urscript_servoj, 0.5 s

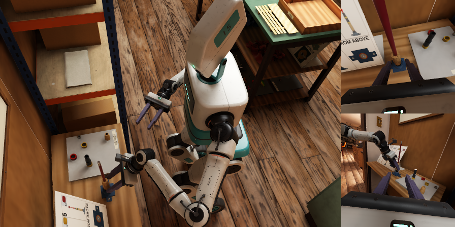R joints -19 35 -30 141 -144 22 -17, 342 6 140, 60 80 -10, 80 -60 0, 52. L joints 61 62 -75 125 -144 74 71, 516 257 72, 63 3 -78, 6 -100 0, 52. Torso joints 253. Base. Camera 387 796 1311, -12 -58 -81, -99 14 5
servoj([-0.3309, 0.6091, -0.5258, 2.4663, -2.5096, 0.3755, -0.3029]) # right
rq_move(151) # right
servoj([1.0666, 1.0751, -1.3045, 2.1902, -2.5056, 1.2941, 1.2396]) # left
rq_move(152) # left
set_torso([0.253])
set_base([0.000, 0.000, 0.0000])

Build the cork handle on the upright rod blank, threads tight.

servoj([-0.3324, 0.6098, -0.5272, 2.4645, -2.5104, 0.3720, -0.3046]) # right
servoj([1.1505, 0.8053, -1.3190, 2.0951, -2.3753, 1.4812, 1.2315]) # left
rq_move(166) # left
set_torso([0.254])
